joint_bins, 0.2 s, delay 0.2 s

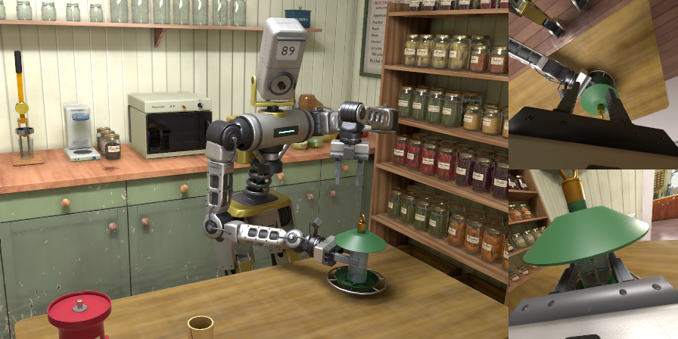R joints -2 6 -19 99 -32 -6 -143, 530 -99 100, 96 27 0, 27 -96 0, 53. L joints 99 6 -80 84 -83 102 -156, 418 -37 291, 1 0 -100, 82 57 0, 48. Torso joints 438. Base. Camera 1348 -1230 717, -73 64 -26, 66 75 2

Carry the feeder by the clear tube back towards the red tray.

149 124 136 102 126 133 131 108 128 128 128 128 128 128 128 111 128 128 128 128
